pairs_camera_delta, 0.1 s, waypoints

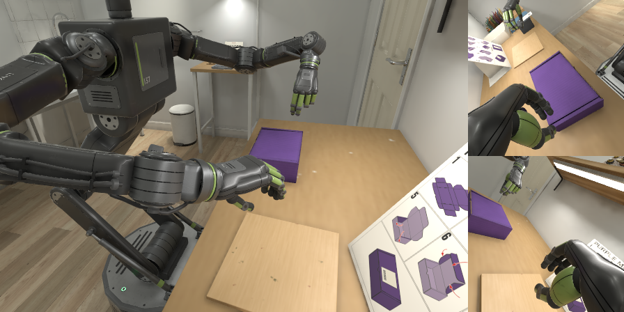R 44 80 517, 40 64 66, 72 -66 21, 30, tips 16 27 123, 21 70 125, 4 73 125, -12 73 121, -27 75 109. L 215 -160 938, -4 81 59, 27 -56 78, 16, tips 15 -32 124, 24 -62 125, 6 -62 125, -10 -40 66, -21 -39 59. Base. Camera 1241, -1 -88 -48

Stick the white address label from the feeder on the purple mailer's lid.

R: position x=+0 y=+0 z=+2 rotation rx=-0.1 ry=-0.3 rz=+0.1 grip=+7 thumb thumb_x=+0 thumb_y=-6 thumb_z=+0 index index_x=+0 index_y=+3 index_z=+0 middle middle_x=+0 middle_y=+0 middle_z=+0 ring ring_x=+0 ring_y=+0 ring_z=+0 little little_x=+0 little_y=+0 little_z=+0 | L: position x=+0 y=+0 z=+1 rotation rx=-0.9 ry=-0.1 rz=+0.0 grip=+1 thumb thumb_x=+0 thumb_y=+1 thumb_z=+1 index index_x=+0 index_y=+0 index_z=+0 middle middle_x=+0 middle_y=+0 middle_z=+0 ring ring_x=+0 ring_y=+0 ring_z=+0 little little_x=+0 little_y=+0 little_z=+0 | base forward=-1 left=+0 turn_left=+0.0
